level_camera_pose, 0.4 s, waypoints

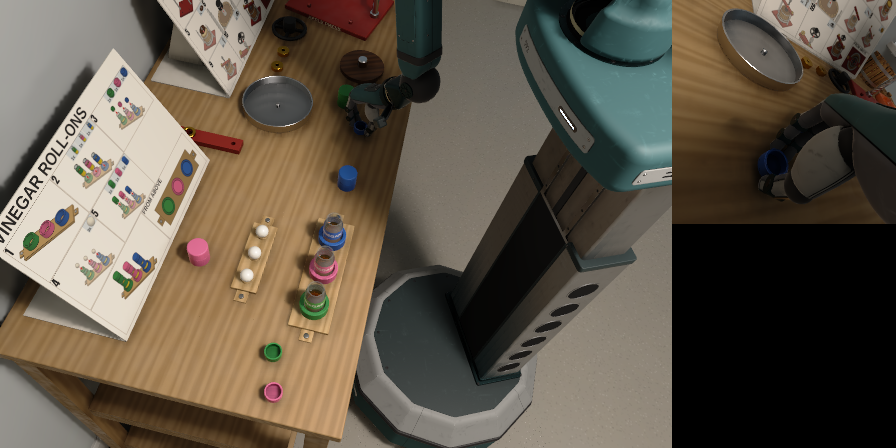R 134 966 894, 0 100 0, -65 0 76, 26, tips 15 25 125, 24 67 126, 6 66 126. Base. Camera 987, 7 84 54, 100 -8 0
R534741474500600500435500576026t500500500i500500500m500500500 B500500500

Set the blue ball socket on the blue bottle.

R534742474500600500435500576009t501514497i499491498m500496498
